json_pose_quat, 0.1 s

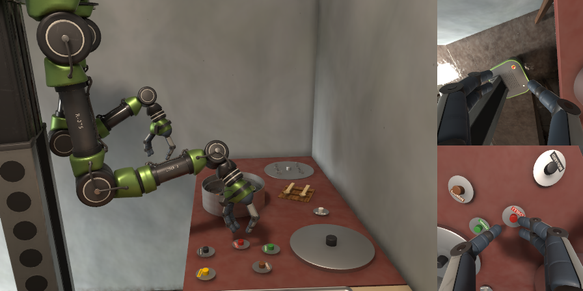R 500 -245 867, 5 -6 -100, -66 74 -7, 27, tips 0 -23 145, 12 21 147, -12 22 147. L 313 249 964, -14 11 -98, 81 -56 -18, 58, tips 0 38 145, 12 -37 147, -12 -37 147. Base. Camera 196 -1204 1448, 23 92 -30, 97 -26 -3
{"right": {"position": [0.500, -0.245, 0.867], "rotation": [0.012, -0.357, 0.934, -0.034], "gripper": 0.027, "thumb": [0.000, -0.023, 0.145], "index": [0.012, 0.021, 0.147], "middle": [-0.012, 0.022, 0.147]}, "left": {"position": [0.313, 0.249, 0.964], "rotation": [0.082, -0.883, -0.461, 0.036], "gripper": 0.058, "thumb": [0.000, 0.038, 0.145], "index": [0.012, -0.037, 0.147], "middle": [-0.012, -0.037, 0.147]}, "base": [0.000, 0.000, 0.000]}

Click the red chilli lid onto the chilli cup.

{"right": {"position": [0.500, -0.245, 0.863], "gripper": 0.028, "thumb": [0.000, -0.024, 0.145], "index": [0.012, 0.022, 0.147]}, "left": {"gripper": 0.059, "thumb": [0.000, 0.039, 0.145]}}
